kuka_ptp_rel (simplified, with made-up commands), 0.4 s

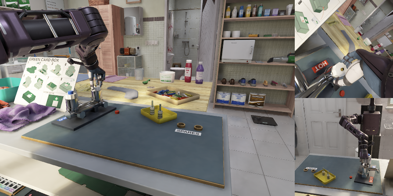R joints 101 18 -117 71 77 -46 55, 651 -38 943, 0 0 -100, 98 17 0, 48, tips 15 7 105, 20 69 106, 4 67 106, -8 35 50, -18 34 45. Torso joints 640. Base. Camera -88 -573 1155, 90 32 -30, 34 -94 -1

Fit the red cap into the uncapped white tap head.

PTP_REL {A1 2.10, A2 3.15, A3 1.25, A4 1.31, A5 1.74, A6 -2.13, A7 -2.14}
GRIP(41.3)
SET_thumb({thumb_x -1.6, thumb_y 9.0, thumb_z 0.2})
SET_index({index_x 0.1, index_y -3.8, index_z 0.4})
SET_middle({middle_x 0.8, middle_y -4.0, middle_z 0.3})
SET_ring({ring_x 0.0, ring_y -1.0, ring_z 5.0})
SET_little({little_x -0.5, little_y -1.9, little_z 4.8})
